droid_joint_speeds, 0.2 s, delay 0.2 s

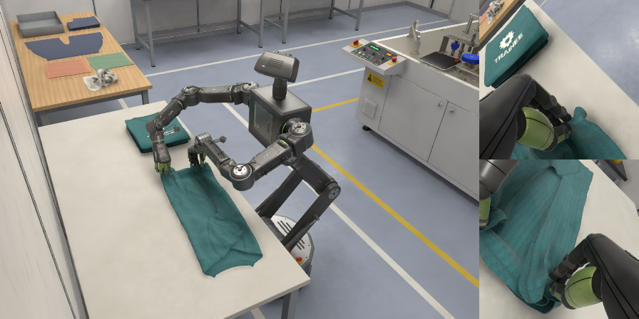R joints 79 41 -87 77 -66 62 121, 533 -153 52, 0 0 -100, 8 100 0, 0, tips 14 37 124, 20 50 125, 5 50 126, -13 47 121, -28 49 109. L joints 73 11 -85 98 79 -58 -10, 364 -135 56, 0 1 -100, 7 100 1, 1, tips 15 -33 125, 22 -48 125, 3 -49 125, -13 -47 121, -28 -49 110. Torso joints 369. Base. Camera 988 1420 1274, -39 -72 -58, -89 46 2

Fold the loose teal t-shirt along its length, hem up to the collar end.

[0.12, -0.05, 0.02, 0.04, 0.00, 0.06, 0.14, 1.00, 0.000, 0.000, 0.000, 0.000, 0.000, 0.000, 0.000, 0.000, 0.000, 0.000, 0.000, 0.000, 0.000, 0.000, 0.000, 0.10, 0.09, 0.10, 0.12, 0.12, -0.11, 0.02, 1.00, 0.000, 0.000, 0.000, 0.000, 0.000, 0.000, 0.000, 0.000, 0.000, 0.000, 0.000, 0.000, 0.000, 0.000, 0.000, 0.000, 0.000, 0.000, 0.00]
